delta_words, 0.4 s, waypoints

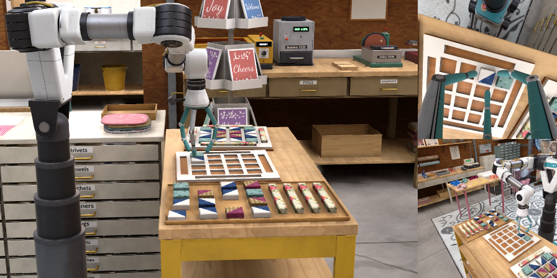R -42 551 1957, 0 100 0, 20 0 98, 56, tips 0 -35 199, 30 17 199, -30 18 199. Base. Camera 605, 0 25 97, 100 1 0

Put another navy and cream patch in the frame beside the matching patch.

R left 15 up 19 near 144 cw 1 open 5t500498500i503502500m497501500 B500500500
